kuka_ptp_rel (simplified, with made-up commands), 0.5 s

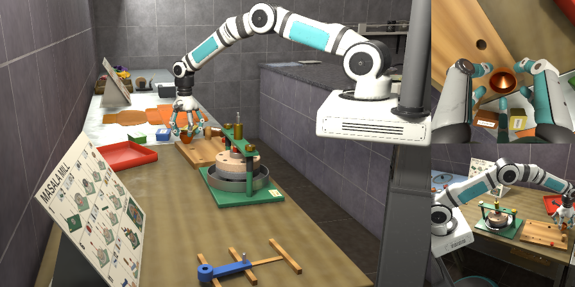R joints 13 63 60 0 57 33, 738 -150 927, 0 0 -100, 69 -72 0, 71, tips 0 -43 147, 42 -13 146, 25 35 147, -26 35 147, -41 -14 147. Torso joints 777. Base. Camera 12 1288 1375, 37 -88 -30, -93 -38 -1

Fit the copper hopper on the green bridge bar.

PTP_REL {A1 -0.05, A2 1.12, A3 -0.41, A4 0.00, A5 -0.71, A6 0.05}
GRIP(52.0)
SET_thumb({thumb_x 0.0, thumb_y 9.6, thumb_z 0.0})
SET_index({index_x -6.9, index_y 2.2, index_z 0.0})
SET_middle({middle_x -4.7, middle_y -6.5, middle_z 0.0})
SET_ring({ring_x 4.8, ring_y -6.9, ring_z 0.0})
SET_little({little_x 7.8, little_y 2.5, little_z 0.0})
